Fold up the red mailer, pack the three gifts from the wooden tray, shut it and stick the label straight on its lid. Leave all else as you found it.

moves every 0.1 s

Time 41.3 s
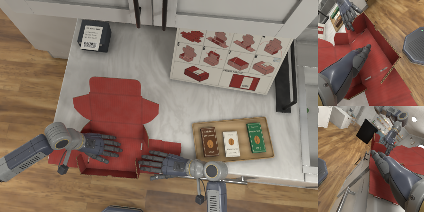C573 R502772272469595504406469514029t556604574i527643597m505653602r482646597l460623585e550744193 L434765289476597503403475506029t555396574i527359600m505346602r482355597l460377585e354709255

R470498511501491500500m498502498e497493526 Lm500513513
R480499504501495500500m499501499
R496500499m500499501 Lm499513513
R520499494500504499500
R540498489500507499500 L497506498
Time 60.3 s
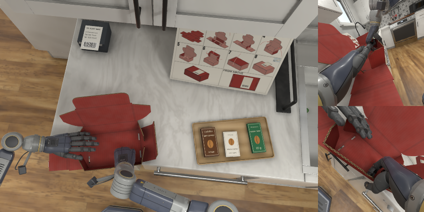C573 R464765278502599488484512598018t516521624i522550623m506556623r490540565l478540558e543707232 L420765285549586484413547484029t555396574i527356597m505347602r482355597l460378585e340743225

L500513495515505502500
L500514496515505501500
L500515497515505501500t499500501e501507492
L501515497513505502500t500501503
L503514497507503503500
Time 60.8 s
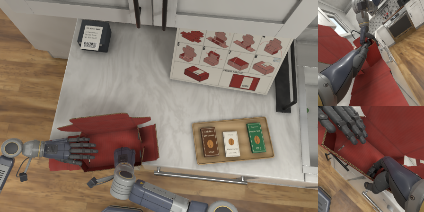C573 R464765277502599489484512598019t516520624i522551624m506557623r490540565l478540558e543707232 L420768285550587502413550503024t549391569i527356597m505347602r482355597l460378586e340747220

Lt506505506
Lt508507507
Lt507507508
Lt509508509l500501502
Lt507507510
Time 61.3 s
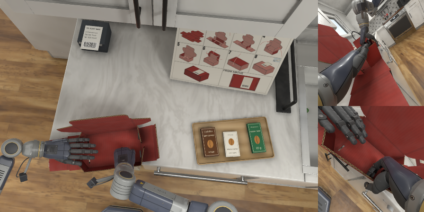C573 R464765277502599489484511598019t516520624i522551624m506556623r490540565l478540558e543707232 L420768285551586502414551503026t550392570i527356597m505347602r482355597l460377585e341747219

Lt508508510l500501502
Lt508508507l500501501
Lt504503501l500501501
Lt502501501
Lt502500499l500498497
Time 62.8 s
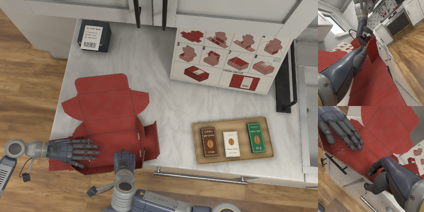C573 R464761276500600505485496599027t515516624i522554624m506561624r490540565l478540558e545706230 L420771285547588503412547504029t557396574i527356597m505347602r482355597l461380589e341747219

R500490491515502502500t500500501i501516501m500511501r500500501l500500501 L500500499t498500501
R500491491515502502500t500504500i501514501m500509501 Lt496499501
R500493494510502502500t500506501i500508501 Lt497499500
R500497497504501501500t499505500 Lt499500500
Ri500502500m500501500l501499500
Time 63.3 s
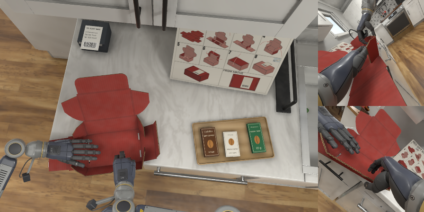C573 R464757274497597522489478597036t515521625i523571625m506571625r490540566l478540559e547710228 L420771285547588503412547504029t553395574i527356597m505347602r482355597l461380589e341748219

Lt502501500
Rt500501500
hold
Rt500505500i500497500m500496500
Rt500505500i500496500
Rt500505500m500496500
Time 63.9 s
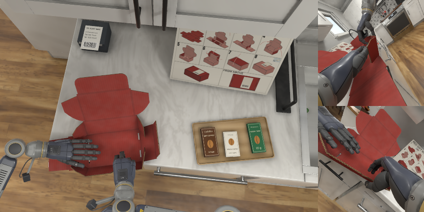C573 R464758274497597522488478597030t515525624i523569625m506569625r490540566l479539559e547710228 L420771285547588503412547504029t555396574i527356597m505347602r482355597l461380588e341748219

Rt500505500i500496500m500496500
Rt500504500i500496500m500496500
Rt500504500i500496500m500496500
Rt500505500i500496500m500496500
Rt500505500i500496500m500496500
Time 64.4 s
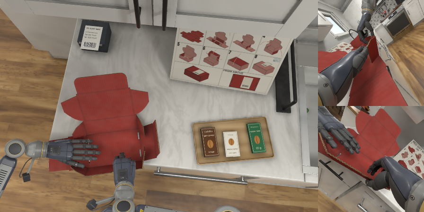C573 R464758274498597522488478597018t515530625i523564625m506563625r490540566l479539559e547710228 L420771285547588503412547504029t555396574i527356597m505347602r482355597l461379588e341748219

Rt500503500i500496500m500496500
Rt500499499i500496500m500495500
Ri500496500m500495500
Rt500498500i500496500m500495500
Ri500496500m500495500
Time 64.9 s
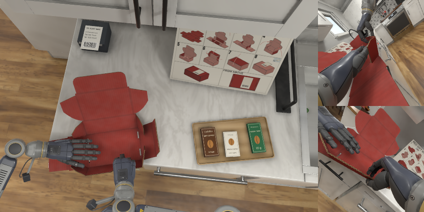C573 R464758274497597522488478597011t515531624i523558625m506556625r490540566l479539559e547710228 L420771285547588503412547504029t555396574i527356597m505347602r482355597l461379588e341748219

Ri500496500m500495500
Ri500495500m500496500
Ri500495500m500497500
Rt501506499i500499499m500498499
Rt502516496i499495498m499494497r500500498l500501498
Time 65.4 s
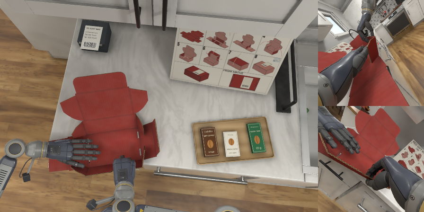C573 R464758274497597522488478597005t515531624i524551625m506551625r490540566l479539559e547710228 L420771285547588503412547504029t555396574i527356597m505347602r482355597l461379588e341748219

Rt500506500i500499500m500499500r500500501l500500501 Ll500501500
Rt500506499i500498500m500497499r501500500l501500500
Rt501515494i498493497m499491495r500501498l500500499 L500498499l499498497
Rt503526489i497489495m498487492r500500497l501500497 L500492499l499496495
Rt503526489i497489495m498487492r500500497 L500484499
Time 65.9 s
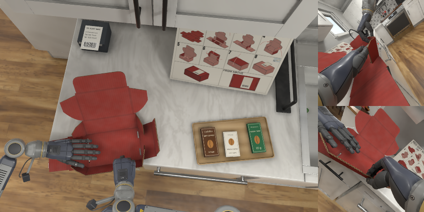C573 R464758274497597522488478597000t515536624i523549624m506550625r490541563l479539558e547710228 L420770285547588503412547504029t555396574i527356597m505347602r482355597l461380589e340747220

Rt503526489i497488495m498486493r500500497l501501497 L498473498
Rl501500498 L496467498e491486507
Rr500500497l500500498 L497477499
Rm498487492r500500497l500500498
hold
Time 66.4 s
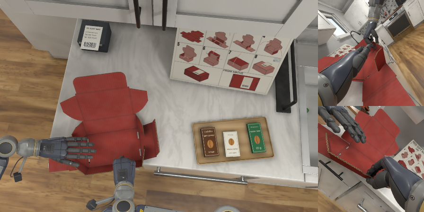C573 R464757274497597522488477597000t515536624i524548625m506549625r490540560l479539554e547710228 L419759284547588503412547504029t555396574i527356597m505347602r482355597l461380589e337743222

Rt503527488m498487492r500501497l500501498
hold
hold
Rr499501499l500501499 L499499499
hold
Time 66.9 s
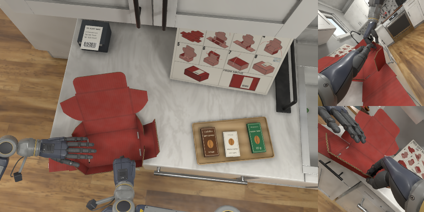C573 R464757274497597522488477597000t515536624i525548625m507549625r490541557l479541552e547710228 L419759284547588503412547504029t555396574i527356597m505347602r482355597l461380588e337743221

L499499498
Rr500502499l500501499 L500499498
hold
hold
R498500497499502500500 L487499503500500501500
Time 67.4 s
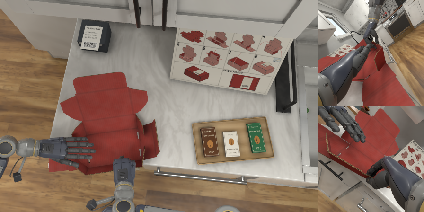C573 R464757274498597522489478597000t515536624i525548625m507549625r490543556l478542551e547710228 L418759284547588503412547504029t555396574i527356597m505347602r482355597l461379588e337743221

R495500494498505500500e489499511 L474498507499499503500
R494500494498505500500 L469498509499498503500
R494500494498505500500 L469499508499498503500
R495500494497506500500 L469498508499498503500e492489501
R495500494497506500500 L470498508499498503500e492487502
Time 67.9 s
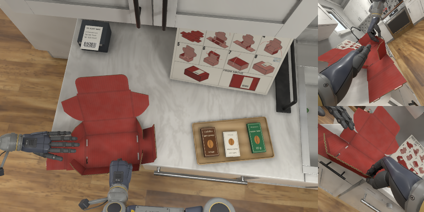C573 R461757271500598519499481598000t515536624i524548625m507549625r490543556l478542551e541710233 L401758290542591503409542500029t555396574i527356597m505347602r482355597l461379588e333738221

R495500494497505500500 L471499508498498503500e494488503
R495500494497505500500 L471500509498498503500e496489505
R495500494497506500500 L475505513499497504500e498490508
R495501494498506500500 L482511518499496505500
R495501495498505500500 L490516521499496506500
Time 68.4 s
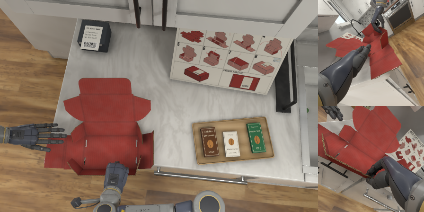C573 R458757268501599515509485599000t515536624i524548624m507549625r490543556l478542551e534712238 L388762298536593502407536493029t555396574i527356597m505347602r482355597l460379588e332733224

R496501495497505500500 L498519522500496506500
R497501496 L501520522500495506500l500501501
Rt504526488i495489494 L502519521500495505500l500498497
L501511512501497503500
L501503503
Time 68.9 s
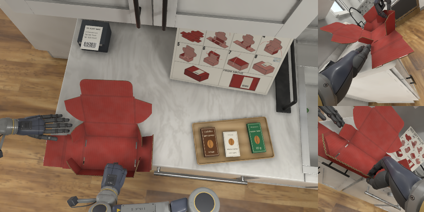C573 R457758267502599512512487598000t515536624i519548624m507549625r490543556l478542551e531713240 L387771308528596504405528487029t555396574i527356597m505347602r482355597l461380589e336732231

hold
hold
R502500499
hold
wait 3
L504501489500497501500
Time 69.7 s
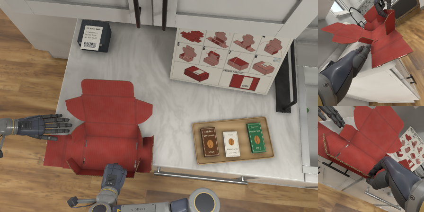C573 R457757267502599512512488598000t515536624i518548624m507549625r490543556l478542551e531713240 L387771308528596504405528487029t555396574i527356597m505347602r482355597l461379588e336732231

L508503480500494501500e490509478
L512502478500495500500
L515500481500496499500
Rt503527489m498486492 L518499483500496499500
L518497483500496500500
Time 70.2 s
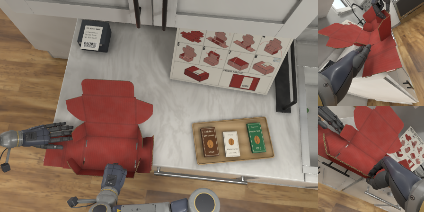C573 R457757267502599512512488598000t514535624i518548624m507549625r490543556l478542551e531713240 L394772298527596507407528478029t555396574i527356597m505347602r482355597l461379588e333738219

L517496482500495501500
L517497481499494500500e496505485
L518497483500494500500e497504487
L516496485500494500500l500501501e498504488
L497495483500495500500l499498497e496503481
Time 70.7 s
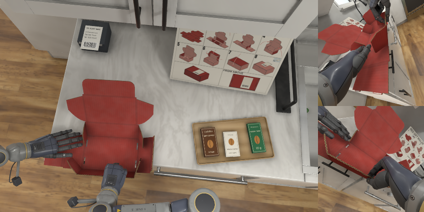C573 R457757267502599512512488598000t514535624i518548624m505549625r490543556l478542551e531713240 L402770289526596509409527468029t555396574i527356597m504347602r482355597l461379588e331741211

L475496480e493502472
L465499476500502500500e493502470
L466503474500505499500e495502473
L477506470500507500500
Rt503527489 L489508466499507500500
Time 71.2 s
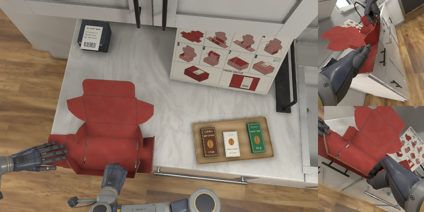C573 R457757267502599512512488598000t514535624i518548624m505549625r490543556l478542551e531713240 L387771276527596509408528472029t555396574i527356597m505347602r482355597l460379588e328743195

L500509461499506500500
L507509462500506501500e506507472
L514505479500504501500e503503490
L518501499499503500500e500500510
Rt502526488i501488494m499486491 L513498515499504500500
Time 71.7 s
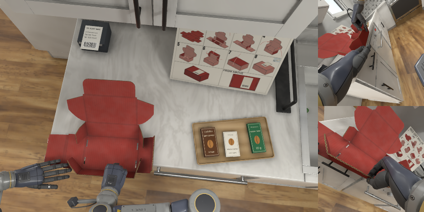C573 R457757267502599512512487598000t514536624i518548624m505549625r490543556l478542551e531713240 L392774263527596506406528480029t555396574i527356597m505347602r482355597l460379588e330746187

L506496524500506500500
Rt502526489i500491496 L507496525500507500500
Ri498500501 L513497522500507500500
L516498520501507500500
Rt502527489i499495498 L518498520501507500500e504491535
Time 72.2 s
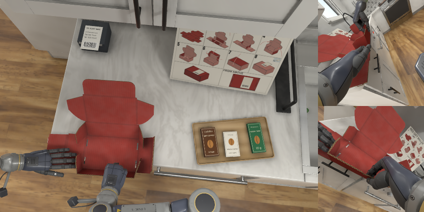C573 R457757267502599512513488598000t514536624i523549625m506549625r490543556l478542551e531713240 L397773276527596502404528492029t555396574i527356597m505347602r482355597l460379588e330743206

Rt502525489i498492496m498485491 L520498517500508500500
L517498512500507500500m499499499l500501501
L491495505501503501500l500498497
L463490500501500503500
L457480500500499505500e485481495
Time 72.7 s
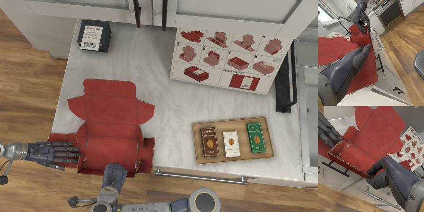C573 R457757267502599512512488598000t514536624i524549625m506549625r490543556l478542551e531713240 L395771282526597500403526501030t555396574i527356597m504346602r482355597l461380589e330738214

L467469504500499507500e484471505
L485458509500501510500m500501500e489464519
L503451512500502512500e496461530
L518453511500502514500e502457536
L528461509500502516500e509456539
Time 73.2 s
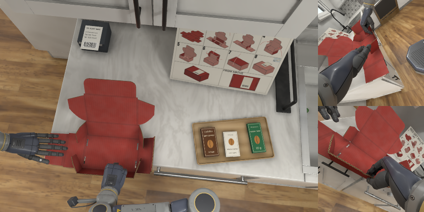C573 R457757267502599512512488598000t514536624i524549625m506549625r490543556l478542551e531713240 L389749287507600500400507502029t555396574i527356597m504347602r482355597l461379588e326719225

L539476505500502518500e517461540
L548490502501501518500e525466541
L551501500501500518500
Rt503525490 L547509500501500516500
L532519499501500510500
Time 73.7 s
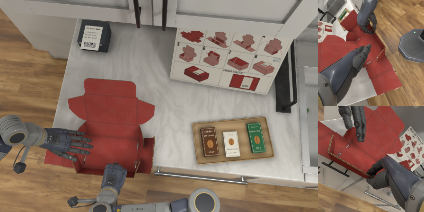C573 R457757267502599512512488598000t514536624i524549625m506549625r490543556l478542551e531713240 L412744288473596501404473504029t555396574i527356597m504347602r482355597l461379588e341702247

L516528499500500505500e512506509
L505533498e504512502
L501534498
L501533499
L501530500
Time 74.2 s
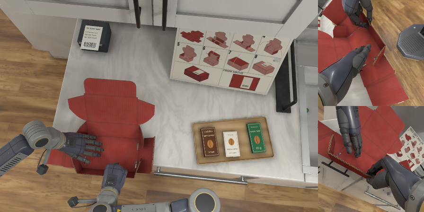C573 R457757267502599512512487598000t514536624i524549625m507549625r490543556l478542551e531713240 L416762288469595501405469504029t555396574i527356597m504347602r482355597l461379588e344708249

L501518499l500501501
Lm500501502l499498497
Rt504525489i497491496 L501507498500500503500
Lm500502503
hold
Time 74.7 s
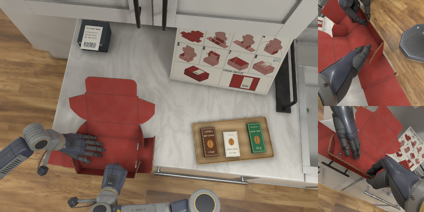C573 R457757267502599513512487598000t514536624i524549625m506549625r490543556l478542551e531713240 L416765288473596502404473503031t555396574i527356597m505344598r482355597l460380588e343712247

Rt503519493i497493497m498488494 Lm499502504
Rt501507498i499498499m499496498 Lm499503504
Rt500499500i500501500m500501500 Lm499504506
Rt500498500i501502500m499502500
Rt500497500i501504500m500504500 Lm499507509l500498497
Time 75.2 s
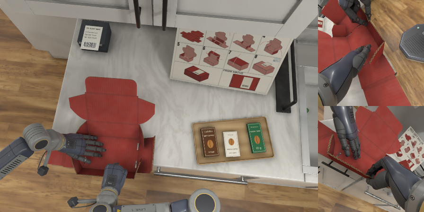C573 R457757267502599512512488598002t514534624i524550625m507551625r490543556l478542551e531713240 L416765288474596502404474503031t555396574i527356597m505343598r482355597l460379588e343712247

Rt500497500i500505500m500504500 Lm499508509
Rt500492500i500512500m500513500r500498504l500498503 Lm499508509
Rt501494500i500511501r500499503l500499503 Lm499508509
Rt501497500r500498507l501498506
Rt501502500i499504500r500500504l501499502
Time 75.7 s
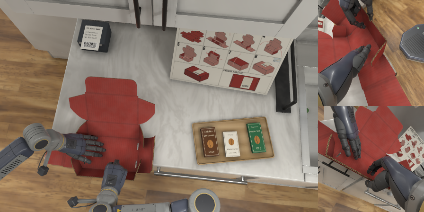C573 R457758267502599512513488598022t515526624i524563625m507564625r490542560l478541554e531713240 L417765288474597502403474503031t555396574i527356597m504344599r482355597l461380588e343712247

Rt500503500r500499503l501498504
Rr500500502 Lm499508509
R501497499r500500502
R501486496r500500502l500500502 Lm499509509
R502475492500498500500r500500502 Lm499509510
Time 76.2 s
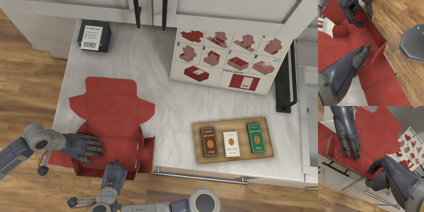C573 R457755266502599512513488598021t515529624i523564625m507564625r490541564l479539558e531712240 L417765288474597502403474503031t555396574i527356597m504344599r482355597l461380588e343712247

R507474489500492499500e513485495 Lm499510511
R513479489500486499500r500499501e527485484 Lm499510511
R516486490500483499500 Lm499511512
R517492492500482499500
R517495493500482499500 Lm500511512
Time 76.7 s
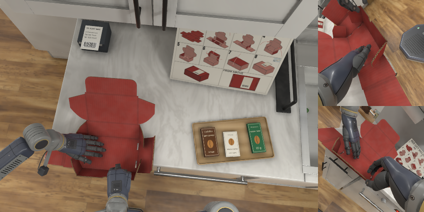C573 R463745261501599513487488598020t515529624i523564625m507564625r490540566l478539559e545707231 L417765288474597502403474503030t555396574i527356597m504345600r482355597l461379588e343712247

R516496493500482499500 Lm500511511
R516496493499481499500
R516496494500481499500e529499456
R517496494501482500500e525499454 Lm500512511
R518498494501482500500
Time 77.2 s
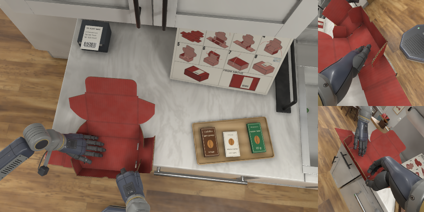C573 R472743258498599513454488588020t515529624i523564625m507564625r490540566l478539559e561707207 L417765288474597502403474503030t555396574i527356597m504346601r482355597l461379588e343712247

R519499495503482500500
R521500496505482500500 Lm500511511
R522502497507483501500
R522503498509484502500
R523504500510484503500
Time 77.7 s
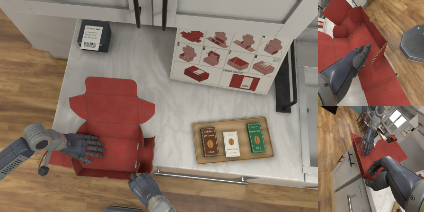C573 R483743256491597522429479567020t515529624i523564625m507564625r490540566l478539559e566713180 L417765288474597502403474503030t555396574i527356597m504346601r482355597l461379588e343712247

R524505500510485503500 Lm500511512
R524505500511485503500 Ll500501501
R523505500511485503500 Lm500513513l499498497
R523505500511485503500 Lm500512513
R523506501511485503500
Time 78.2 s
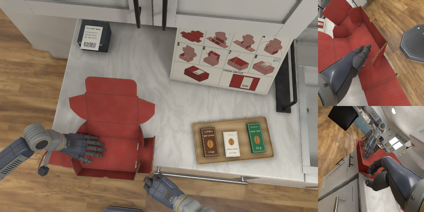C573 R496746256476590536416462539020t515529624i523564625m507564625r490540566l478539559e559730162 L417765288474597502403474503030t555396574i527356597m504346602r482355597l460380589e343712247

R523507504511485503500e488522499 Lm500512512
R521508509511485503500e492517508
R517512520510487505500e495515521 Ll500498497
R512517532509488506500e496515535 Lm500511511
R507521541509490506500e495513544
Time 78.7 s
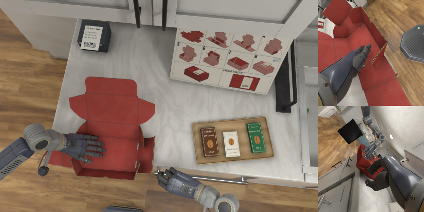C573 R506751265458579545414449508020t515529624i523564625m507564625r490540566l478539559e555741170 L417765288475597502403475503030t555396574i527356597m504347602r482355597l461380588e343712247

R502521543508492506500e494509545
R492514530505495504500e495505532 Lm500511511
R482505513
R478501504 L497506498m499511510
R477501503
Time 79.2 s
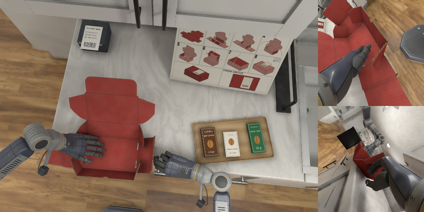C573 R500757279449572547417444497020t515529624i523564625m507564625r490540566l478539559e552744184 L417765288475597502403475503030t555396574i527356597m505346602r482355597l461380588e343712247

R478502503
R478502502m499500501e498502504 Lm500511511
R478498501 Lm500512512
R480493501
R492496500
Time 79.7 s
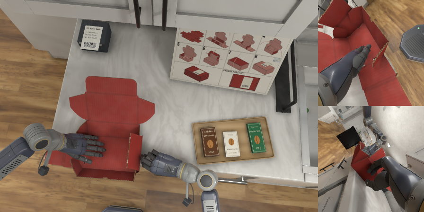C573 R488756280450573547417444497020t515529624i523564625m506563625r490540566l478539559e551745187 L417765288474597502403474503030t555396574i527356597m504346601r482355597l461380588e343712247

R504501500
R509504499
R509504499m501501500
R506503499
Rm501501500
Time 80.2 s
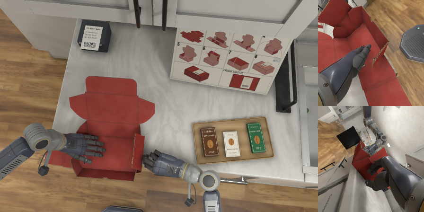C573 R491758280449572547417444497020t515529624i523564625m506564625r490540566l478539559e550746186 L417765288474597502403474503030t555396574i527356597m505347602r482355597l461379588e343712247

Rm500501500
hold
L497504498
L497492498e504486506
Rm500501500 L497477499m500512512e505478508
L497462501498500503500e506477508
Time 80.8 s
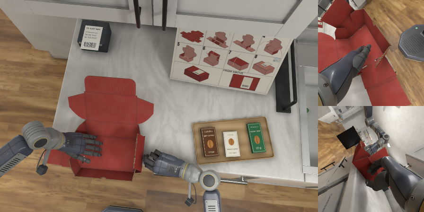C573 R491758280449573547417444497021t515529624i523564625m506565625r490540566l478539559e550746186 L417758289471596501404471504024t555396574i527356597m504358613r482355597l461379588e343708248

L498455501497500499500m500495495e503478505
Rm500499500 L496465502495498494500m500492492
L495479502492496490500m500491491
R499499500 L494488503490494488500m500494494
L494493503490493488500m500496496
